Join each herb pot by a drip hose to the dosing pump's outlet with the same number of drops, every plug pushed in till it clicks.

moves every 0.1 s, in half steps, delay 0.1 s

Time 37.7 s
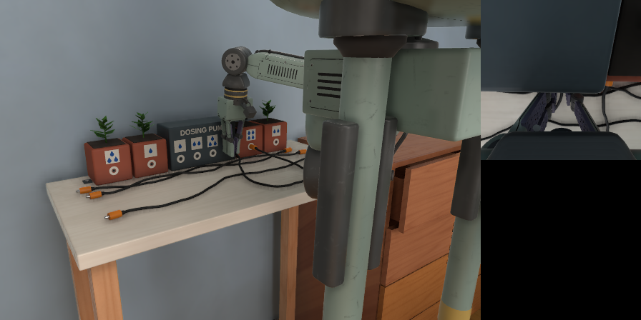C517 R497569507492599511583500555013e583527464

R500500500500500500516
hold
hold
R500500500
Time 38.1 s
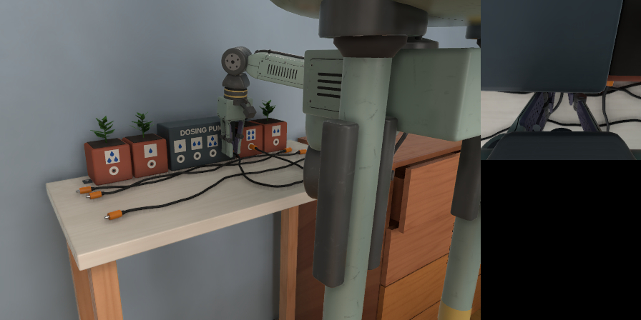C517 R497569507493599511583500556025e582527464

hold
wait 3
R502490493504494502500
R502480487510490502500e514486489
R502466479516484502500e520478484
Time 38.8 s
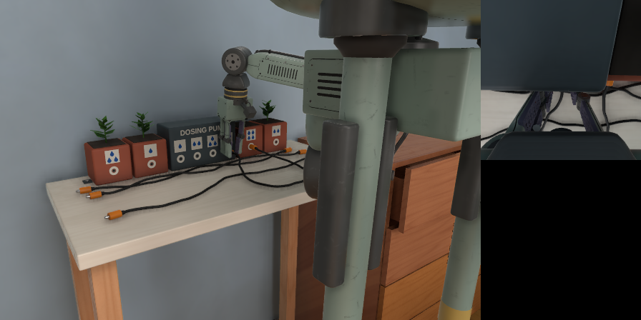C517 R497567506492599512582500557030e584526463

R498460472518478502500e522478482
R486462459520472501500
R471468448521468499500
R454476442520466501500
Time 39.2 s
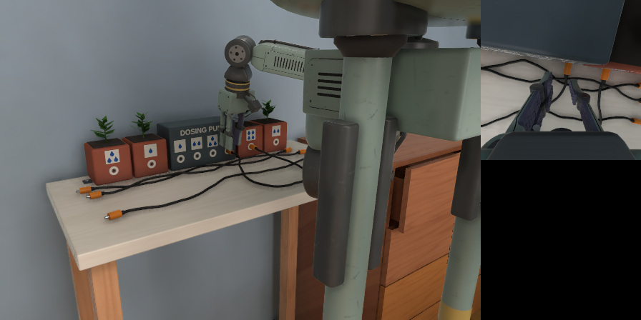C517 R496560499488596524571492570030e588522460

R443482439520464501500e487488504
R437492439517464501500e477486508
R435496440513462499500e468490513
R431498436510460499500e461494517
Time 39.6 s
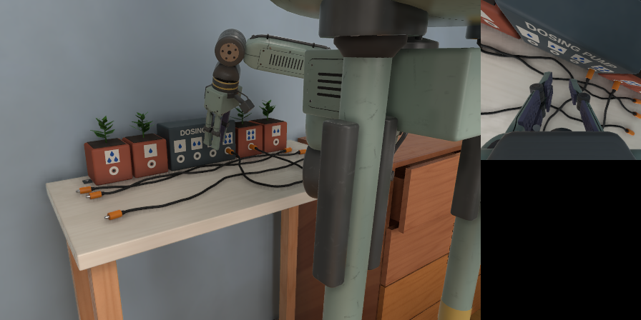C517 R484557487480592533551481584030e583520462

R430498437509462497500
R427498440507462496500
R425500441506460495500
R424502445504460496500e433492519
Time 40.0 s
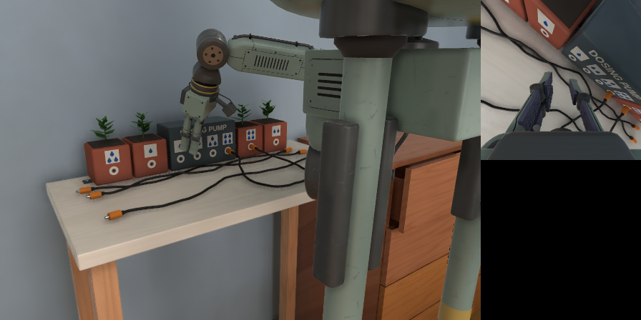C517 R471556475474591533529475592030e575519465

R421502448503460494500e429492518
R418502451502458493500e420496517
R415506453499458490500e413498516
R418506456496460490500e412500511
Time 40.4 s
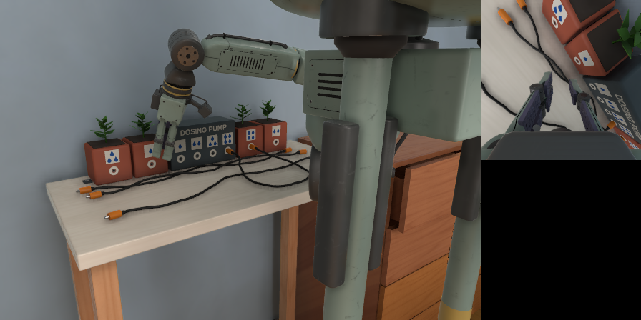C517 R455557464470591527501472596030e560517469

R421508459495462489500e411502507
R429510462492464486500
R432512462489466483500
R436518461486466483500
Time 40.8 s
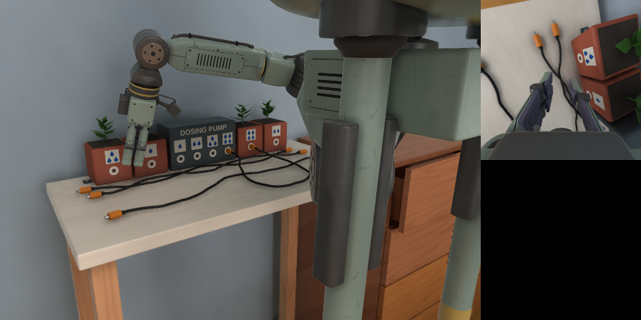C517 R438559455474596514469478593030e536518470

R445524464484468482500
R457526469485472484500e430518492
R468522475486478485500e445514491
R479518481490484490500e461512493
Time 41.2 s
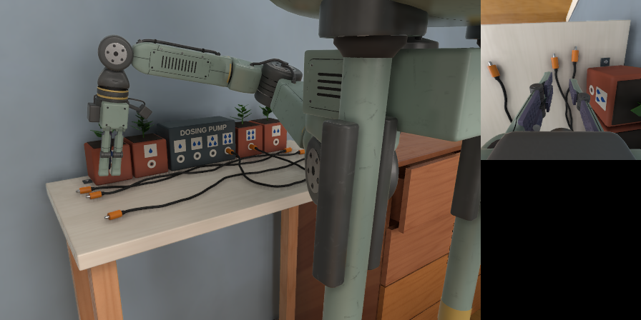C517 R427563448485599499448493585030e521522469

R486512488492490494500
R495506494
R497502497499498499500
hold
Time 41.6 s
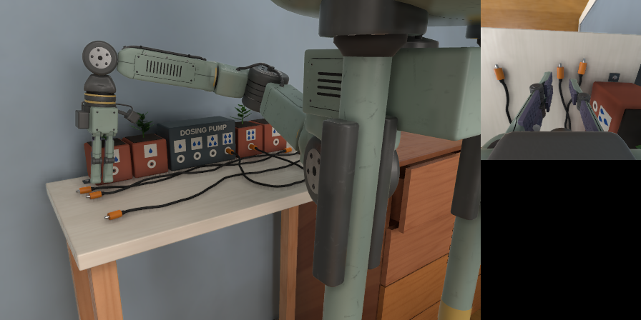C517 R425565445489599493442500582029e517524468

hold
R501510501
R501522501
R501532501500498500500
